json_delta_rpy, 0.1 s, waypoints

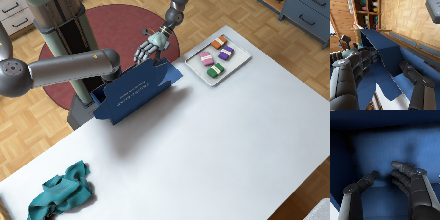R 420 -41 841, 1 0 -100, 3 100 0, 30, tips 0 -25 145, 23 23 146, 0 23 146, -23 24 147. L 353 138 884, 16 -86 -49, 1 50 -87, 69, tips 0 44 145, 23 -43 147, 0 -42 147, -23 -43 146. Base. Camera 1003 -242 1841, -39 28 -88, 64 77 -4

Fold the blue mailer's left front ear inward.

{"right": {"position": {"x": 0.0, "y": -0.8, "z": -6.1}, "rotation": {"roll": -0.1, "pitch": -0.1, "yaw": 0.0}, "grip": 0.28, "thumb": {"thumb_x": 0.0, "thumb_y": -0.9, "thumb_z": 0.5}, "index": {"index_x": 0.0, "index_y": 5.0, "index_z": 2.0}, "middle": {"middle_x": 0.0, "middle_y": 3.2, "middle_z": 1.6}, "ring": {"ring_x": 0.0, "ring_y": 2.6, "ring_z": 0.7}}, "left": {"position": {"x": 28.9, "y": -32.5, "z": 0.3}, "rotation": {"roll": 0.9, "pitch": -0.2, "yaw": 0.1}, "thumb": {"thumb_x": 0.0, "thumb_y": 0.6, "thumb_z": 0.0}, "index": {"index_x": 0.0, "index_y": -0.2, "index_z": 0.2}, "middle": {"middle_x": 0.0, "middle_y": 0.3, "middle_z": 0.0}, "ring": {"ring_x": 0.0, "ring_y": 0.0, "ring_z": -0.2}}, "base": {"forward": 0.3, "left": 0.1, "turn_left": 0.0}}
